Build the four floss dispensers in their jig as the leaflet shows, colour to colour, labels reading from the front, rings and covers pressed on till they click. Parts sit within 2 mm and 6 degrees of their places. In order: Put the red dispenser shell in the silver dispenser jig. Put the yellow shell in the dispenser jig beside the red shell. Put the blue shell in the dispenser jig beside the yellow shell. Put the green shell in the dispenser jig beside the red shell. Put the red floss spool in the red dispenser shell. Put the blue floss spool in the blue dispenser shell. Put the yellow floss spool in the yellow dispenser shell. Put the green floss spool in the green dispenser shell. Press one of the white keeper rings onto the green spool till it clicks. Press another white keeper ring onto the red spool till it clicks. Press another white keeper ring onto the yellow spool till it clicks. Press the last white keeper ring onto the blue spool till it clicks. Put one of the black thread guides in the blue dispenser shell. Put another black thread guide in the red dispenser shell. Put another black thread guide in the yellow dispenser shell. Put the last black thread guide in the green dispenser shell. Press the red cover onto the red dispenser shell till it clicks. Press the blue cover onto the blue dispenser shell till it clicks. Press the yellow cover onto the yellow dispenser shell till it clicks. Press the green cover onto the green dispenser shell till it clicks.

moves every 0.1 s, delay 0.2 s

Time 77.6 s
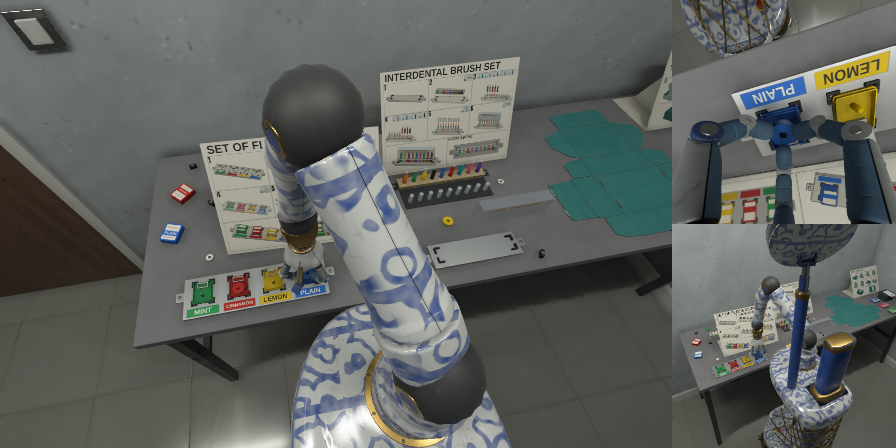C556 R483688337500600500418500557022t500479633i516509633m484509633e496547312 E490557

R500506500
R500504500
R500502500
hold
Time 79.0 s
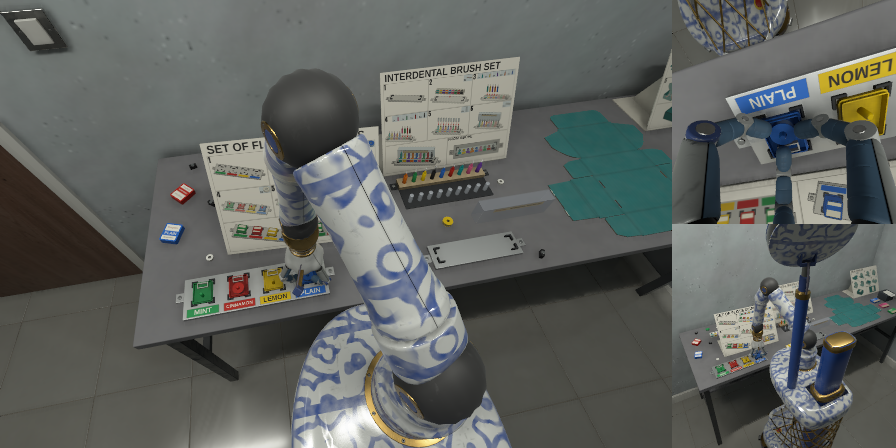C556 R483691337500600500418499557030t500475633i520511633m481511633e495550315 E490557

hold
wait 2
R501496500
R501489500499500499500
R509483503
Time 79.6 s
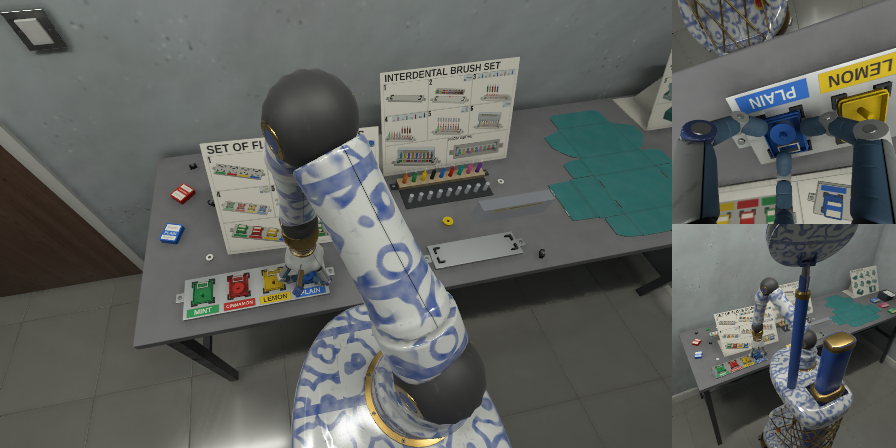C556 R483691337500600500418499557040t500472633i525514633m476514633e495550315 E490557

R522481508
R540484514
R554490519
R562495521500501500500
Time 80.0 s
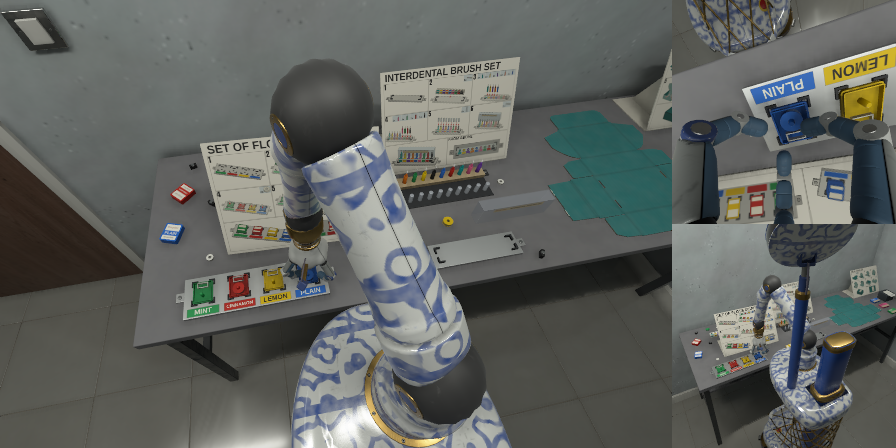C556 R488685338500600500418501557040t500472633i525514633m476514633e499546312 E490557

R565498523
R565499523
R564500524
R564501525
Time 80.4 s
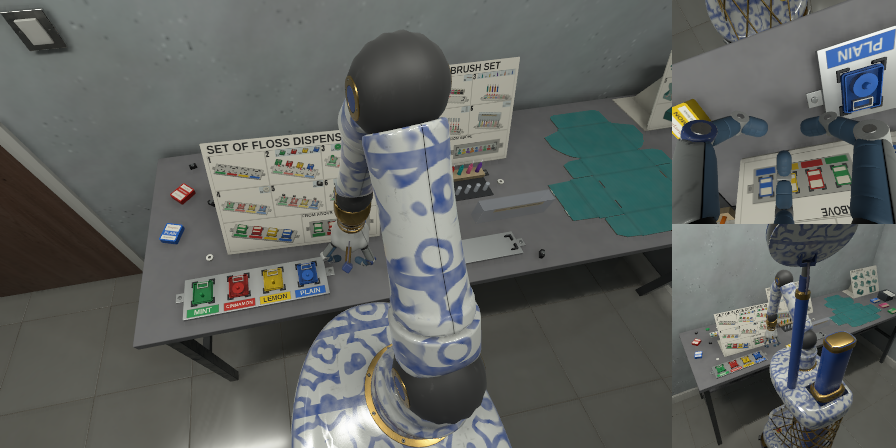C556 R512682347500600500418500558040t500472633i525514633m476514633e518543318 E490557

R563502527
R561504529
R561504530
R561504530e530518512
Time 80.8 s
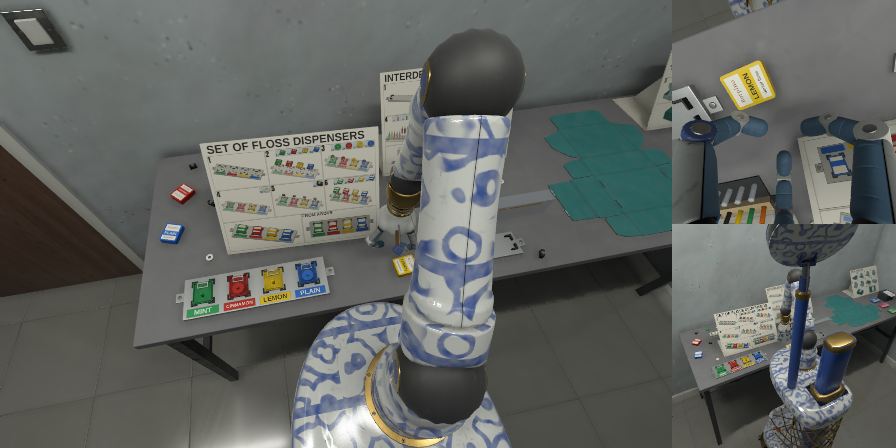C556 R539682358499600499418500558040t500472633i525514633m476514633e536546323 E490557

R561504531e529521511
R554505529501500499500e528521510
R545504523
R532502516
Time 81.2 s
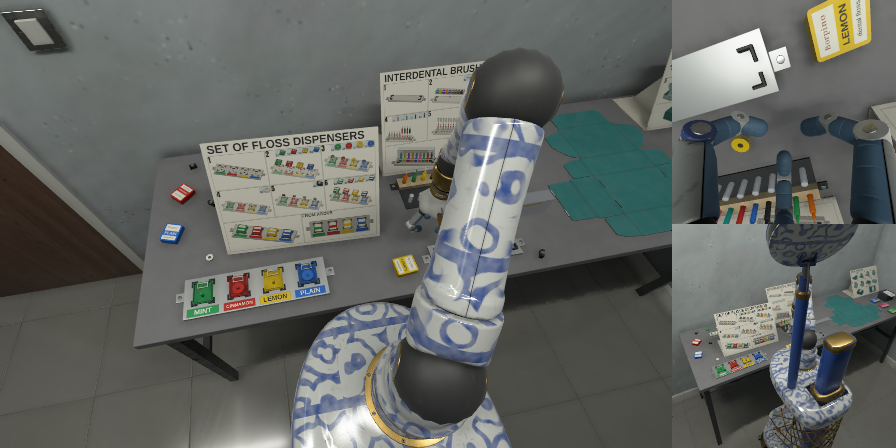C556 R566684371499600499418500558040t500472633i525514633m476514633e551554329 E490557

R520501511
R510501507
R504501502
hold
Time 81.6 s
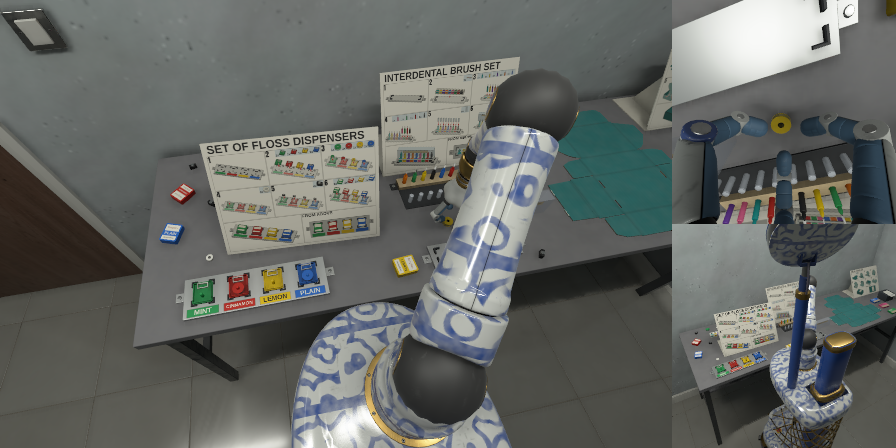C556 R580686379500600499418500558040t500472633i525514633m476514633e559561331 E490557

hold
R499499500
hold
hold
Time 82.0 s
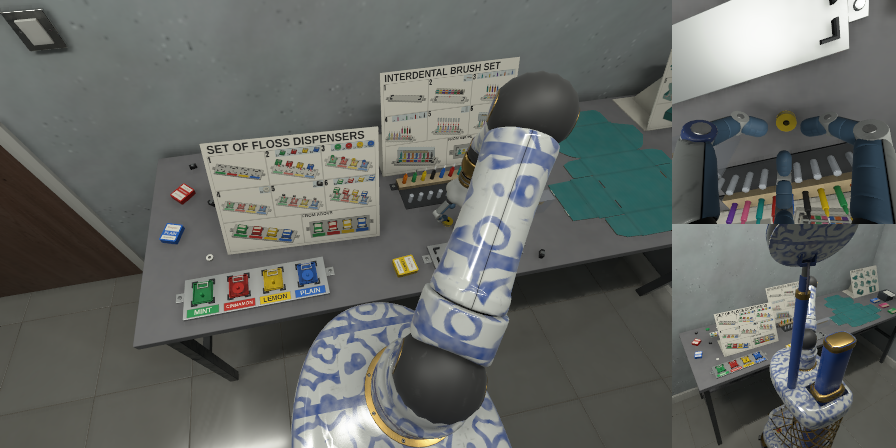C556 R582686379500600500418500558040t500472633i525514633m476514633e560561331 E490557

R499499500
hold
hold
hold
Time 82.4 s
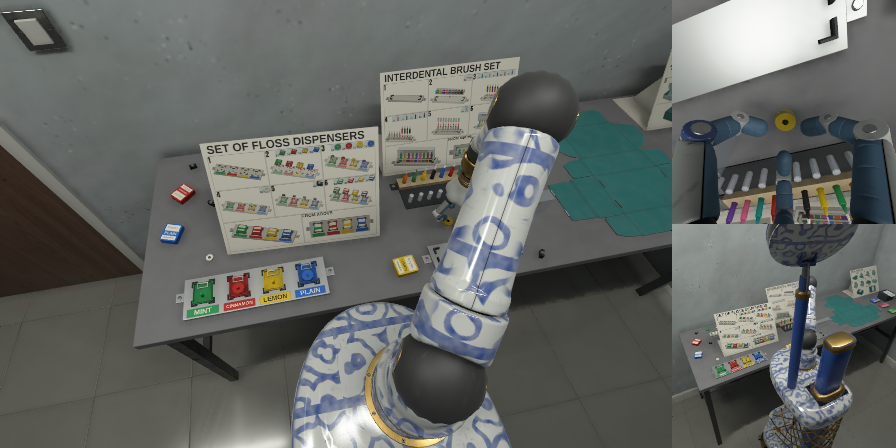C556 R581686379500600500418500558040t500472633i525514633m476514633e560561331 E490557

R499509501
R499517501
R499518501500499500500
R500514500
R500510500
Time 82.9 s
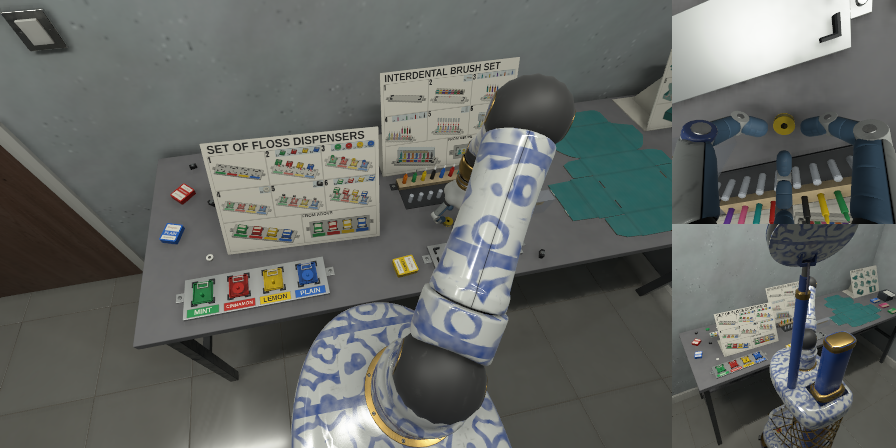C556 R581689379500600500418500558040t500472633i525514633m476514633e560563333 E490557

R500507500
hold
hold
hold
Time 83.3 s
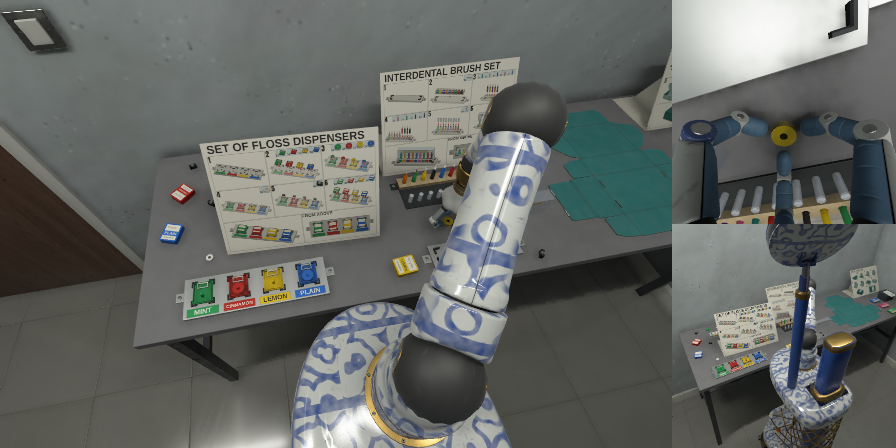C556 R581694380500600500418500557040t500472633i525514633m476514633e561567334 E490557

R500500500
hold
R501501500
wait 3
Rt500506500i495497500m505497500
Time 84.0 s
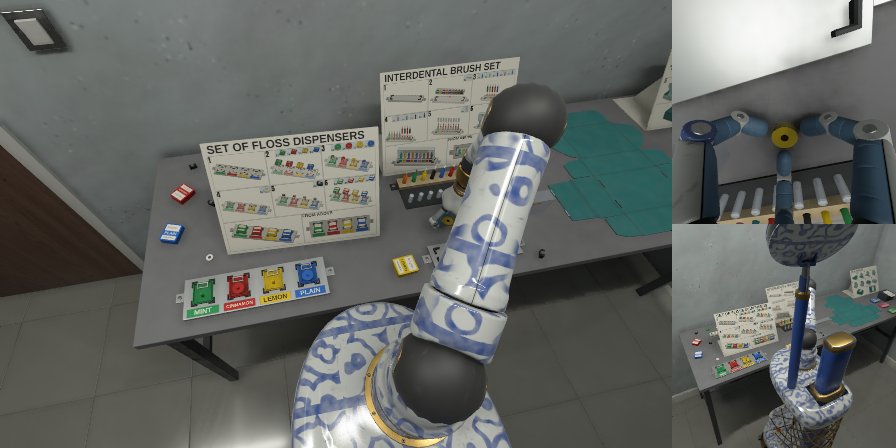C556 R581695380500600500418500557040t500472633i525514633m476514633e561567334 E490557

hold
Rt500505500
Rt500503500i495497500m505497500
Rt500502500i495497500m505497500
Rt500502500i495497500m505497500
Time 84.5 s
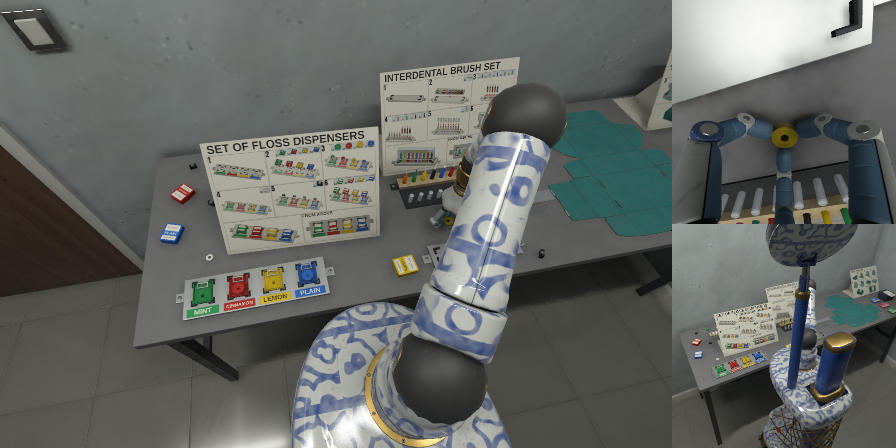C556 R581695380500600500418500557029t500478633i520511633m480511633e561567334 E490557

Rt500503500i495497500m505497500
Rt500500499i498499499m502499499
Rt500501498i496498496m505498496
Rt500502497i494497495m506497495
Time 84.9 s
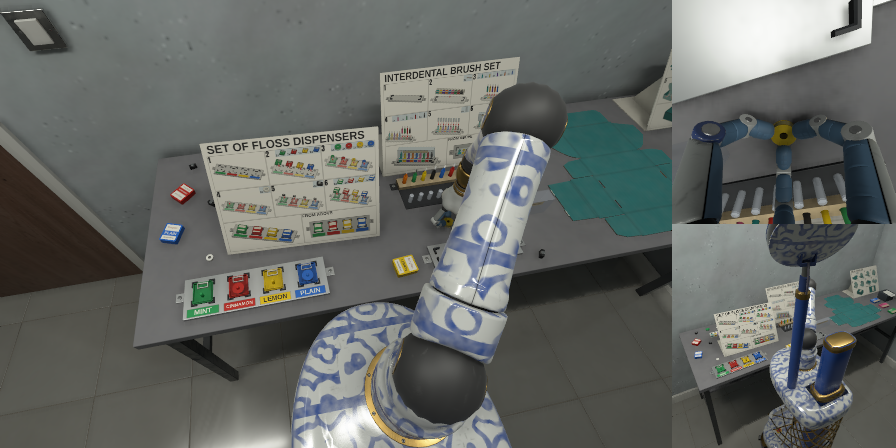C556 R581694380500600500418500557023t500480633i517509634m484509634e561567335 E490557

R500496500t500503499i495498497
R500488500t500504498
R497478498i494498497
R491469495i494497497
R476471489500499500500
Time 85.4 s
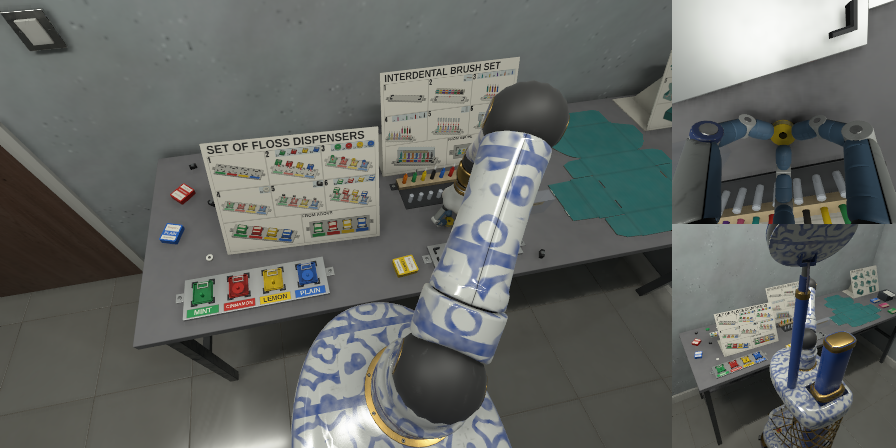C556 R581693380500600500418500557022t500479632i516509632m484509633e561565334 E490557

R457482479499497500500
R443491473499496500500
R438493471500496500500
R438494470499497500500
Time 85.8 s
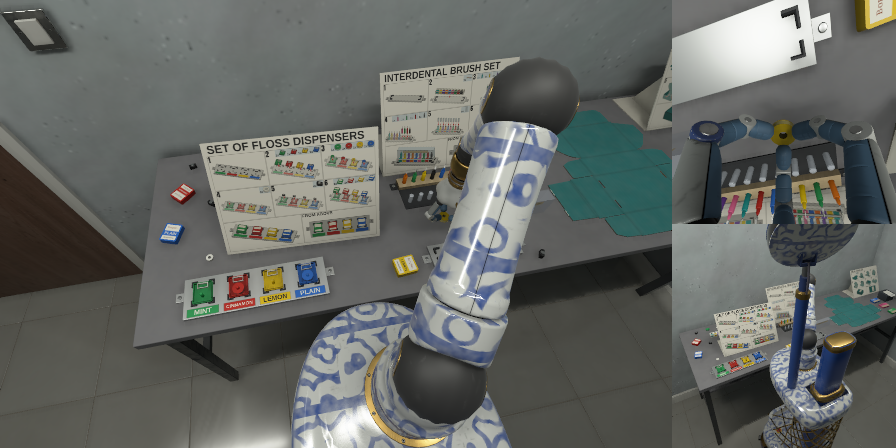C556 R571682375500600500417500555022t500479632i516509633m484509633e554554328 E490557

R438494470499497501500
R438495472499496501500
R437496473499496501500
R436497475499496501500
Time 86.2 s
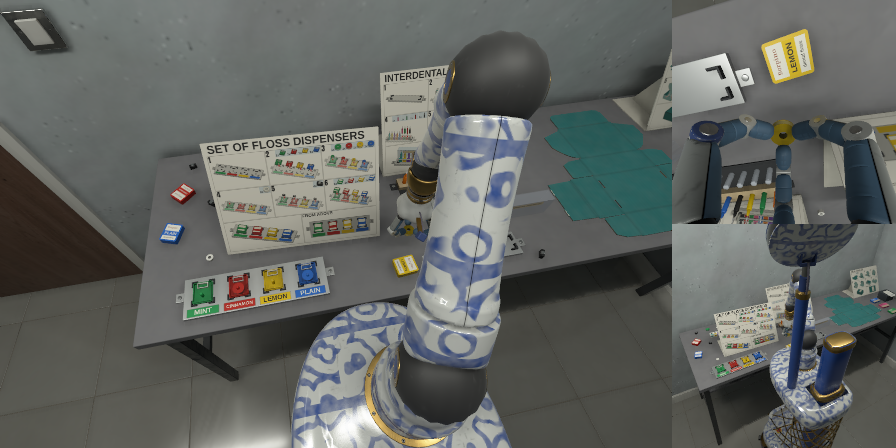C556 R545679362501600500414500551022t500479632i516509633m484509633e539545322 E490557

R436497477499496501500
R435498477499496500500
R435499478500495500500e459499485
R435500477500495501500e460501484
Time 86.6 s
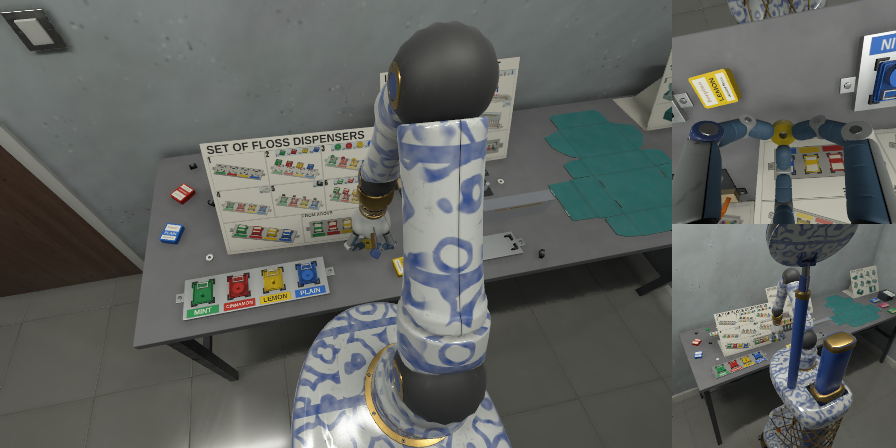C556 R517677351500600500411500545022t500479632i516509633m484509633e523541317 E490557

R435501477500496501500
R436503478499496501500
R436506479499496501500
R443509481500496501500
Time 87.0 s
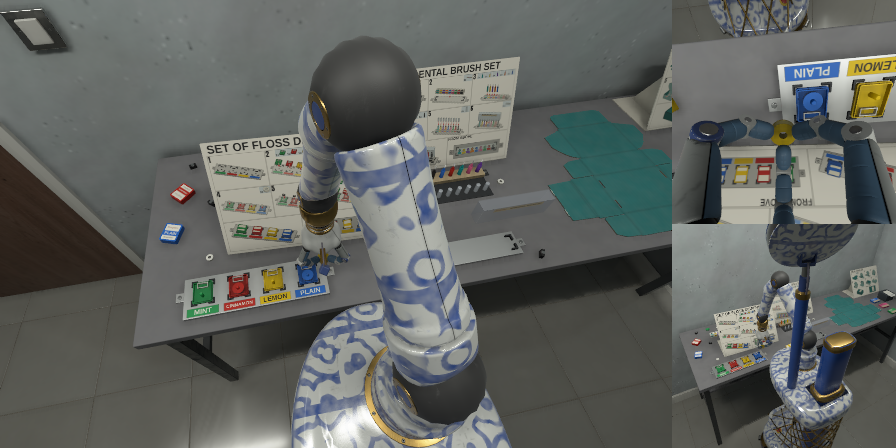C556 R490677341501600500408501539022t500479632i516509633m484509633e505541310 E490557

R454513484500496501500i495496496
R470514489
R486513495
R496510499
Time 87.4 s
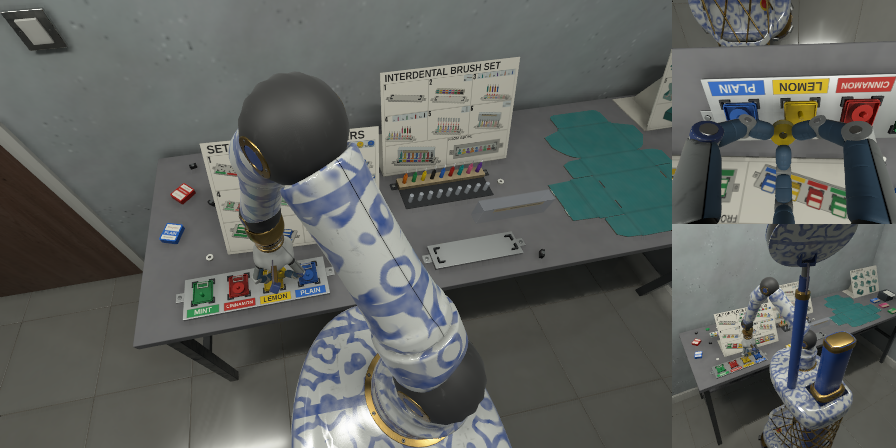C556 R466681333501600500406501534022t500479632i516509633m484509633e491546305 E490557

hold
hold
hold
hold
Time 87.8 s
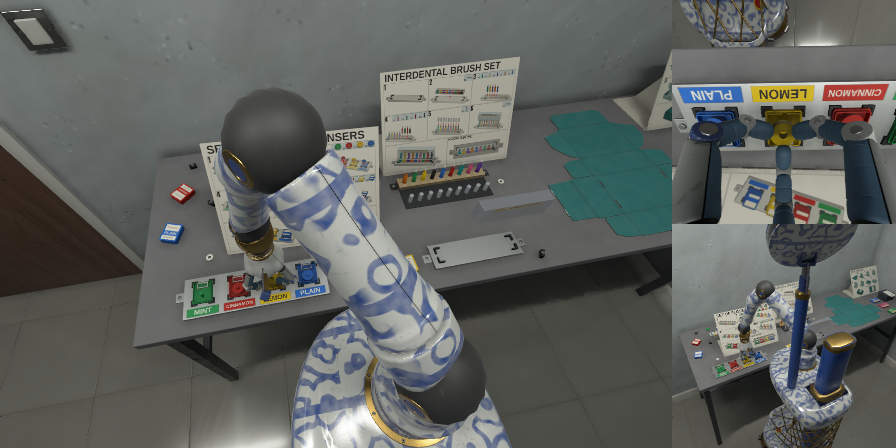C556 R462686332500600499406500534022t500479632i516509633m484508633e487550306 E490557

hold
R500502500
R500504501
R500506501
R500507500
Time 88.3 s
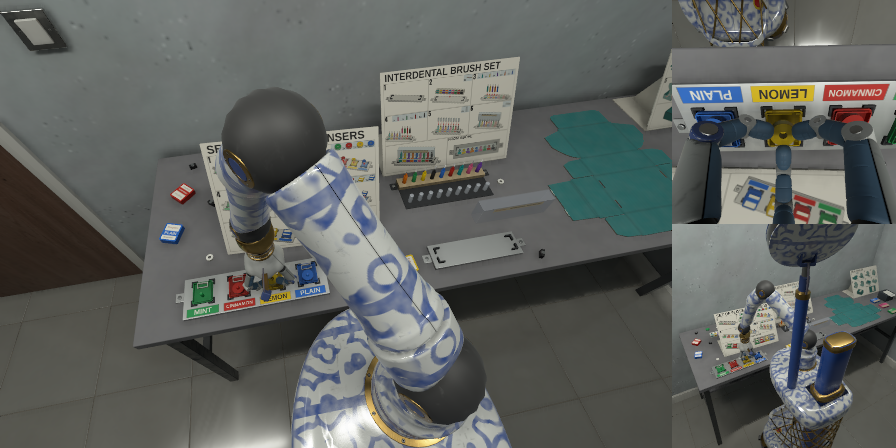C556 R462686332500600500406500534022t500479632i516509633m484508633e487550307 E490557

R500507500
R500507500
R501507500
R501506500
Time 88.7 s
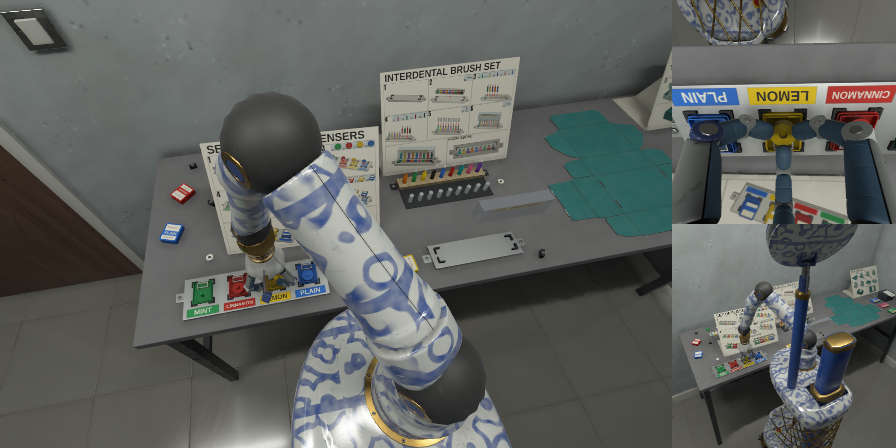C556 R462689332500600500406500534022t500479632i516509633m484508633e486552308 E490557

Ri495495497
hold
R500500500
hold
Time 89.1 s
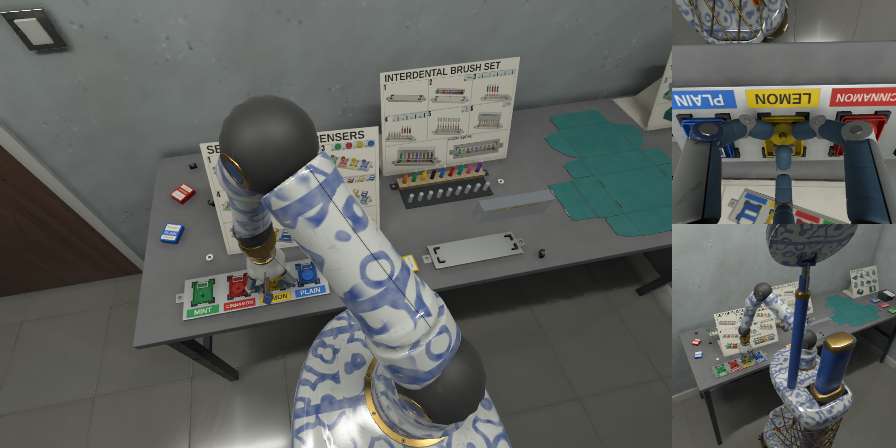C556 R462691332500600500406500534022t500479632i516509633m484508633e485553309 E490557

Rt500503498i497496497m504498498
Rt500501499i499499499m501499499
Rt500499500i500501500m499500500
Ri501501500m499501500
Rt500498500i502501500m498502500
Rt500497500i504502500m497502500
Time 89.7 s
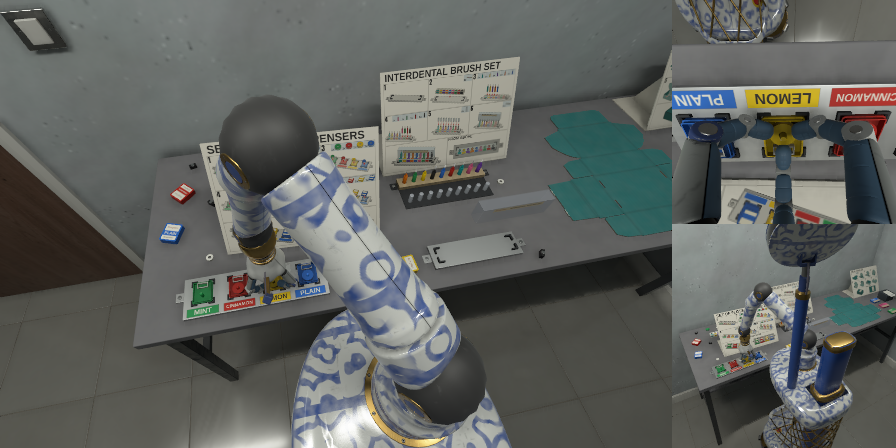C556 R462691332500600500406500534022t500479632i516509632m484508633e485553309 E490557

Rt500493500i507504500m492505500
Rt500495500i506504500
hold
hold
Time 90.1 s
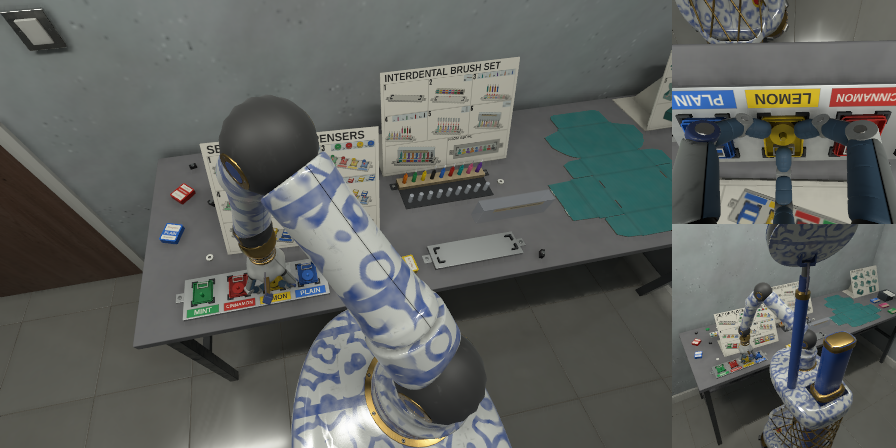C556 R462691332500600500406500534031t500475632i520511632m481511633e485553309 E490557

R500499500i501501500
R500493500
R498485499501501500500
R491477497501505500500
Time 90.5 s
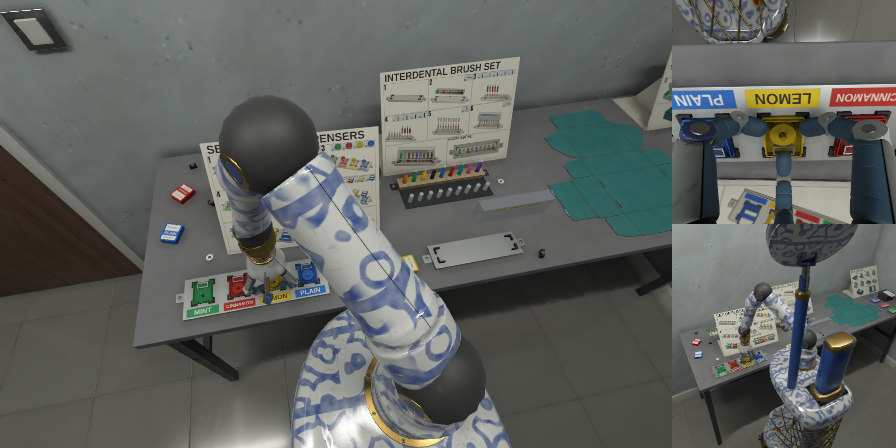C556 R462691332500600500406500534040t500472632i524514633m476514633e485553309 E490557

R482472495500510500500
R471471492499517500500
R463473490499522500500
R464479490500521500500
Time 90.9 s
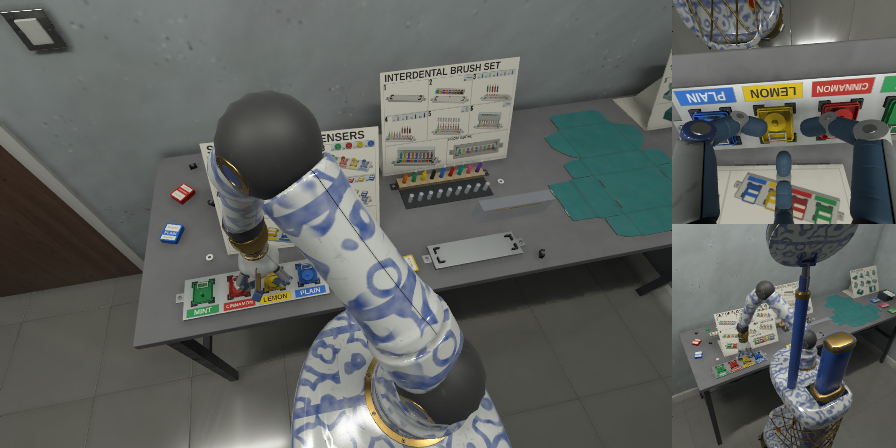C556 R458682331500600500409500541040t500472632i524514633m475514633e486548303 E490557

R471486492500517500500
R480492495500511500500
R488496497500507500500
R495498498
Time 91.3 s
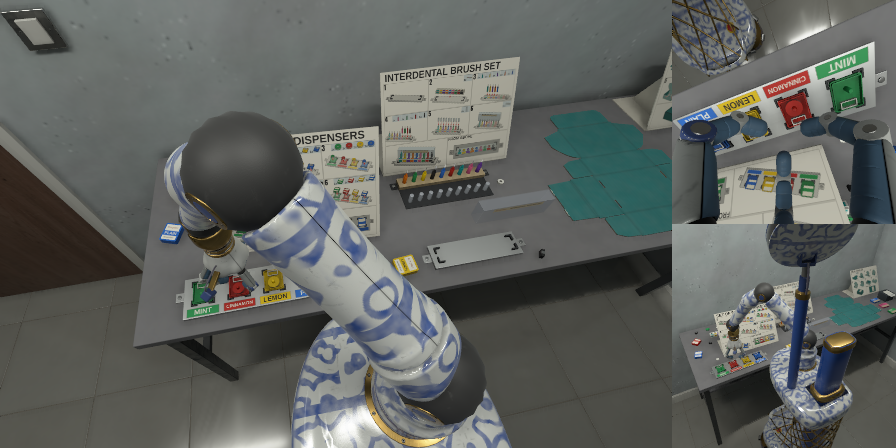C556 R444673327500600500425500566040t500472632i524514633m475514633e482546293 E490557

hold
hold
hold
hold
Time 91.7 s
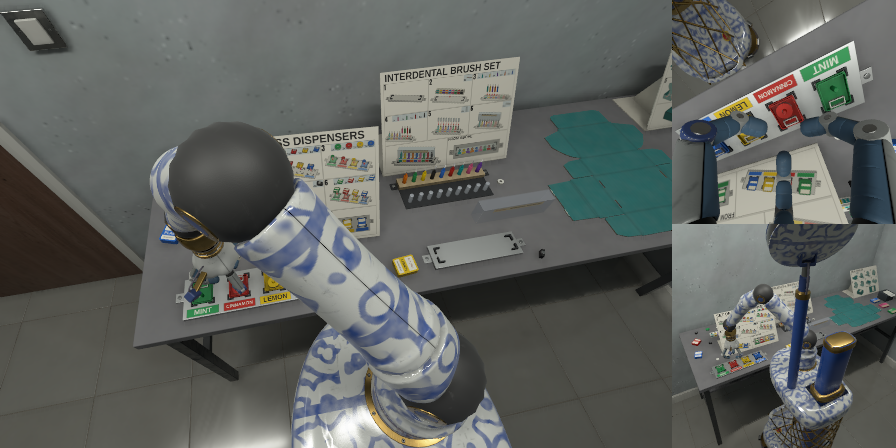C556 R441672326500600500429500570040t500472632i524514633m475514633e480547292 E490557

B504504500
B512511500
B520518500
B527524500
B533530500
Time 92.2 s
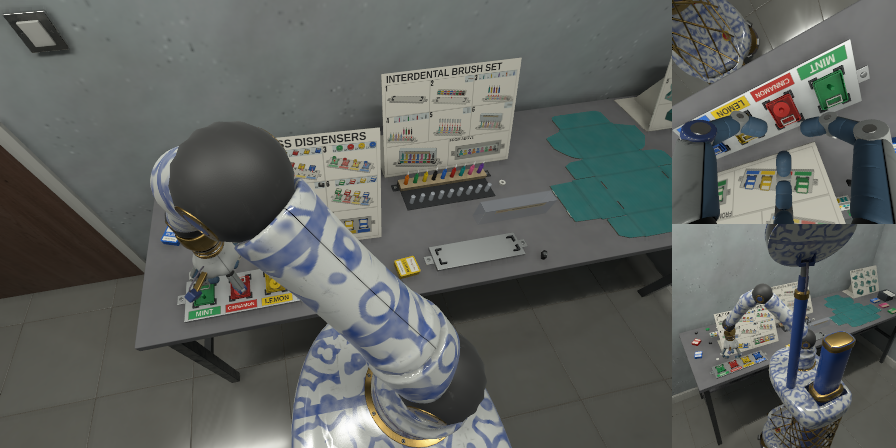C556 R440672327500600500429500570040t500472632i524514633m475514633e480547292 E490557

B539535500
B542537500
B542537500
B542538500
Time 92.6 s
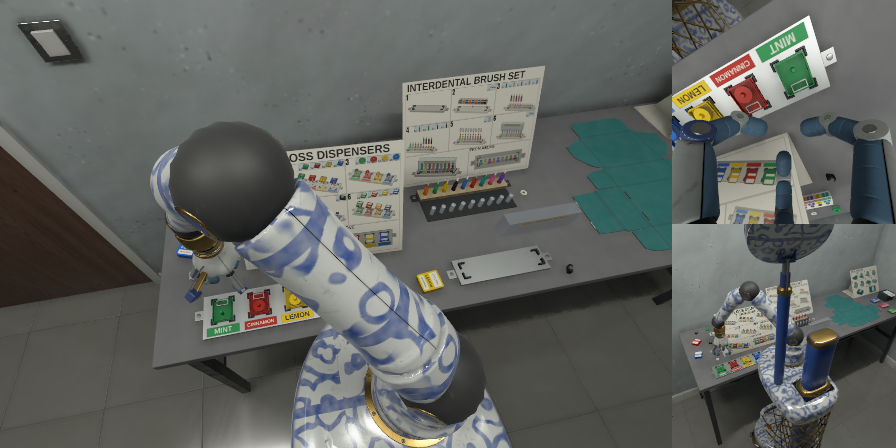C556 R441672326500600500429500570040t500472632i524514633m475514633e480547292 E490557

B539535500
B535531500
B529526500
B522520500
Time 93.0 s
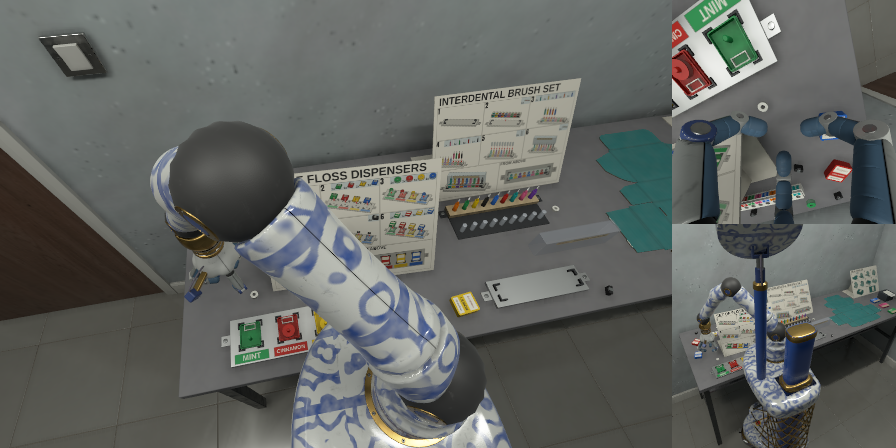C556 R441672326500600500429500570040t500472632i524514633m475514633e481547292 E490557

B514513500
hold
hold
hold
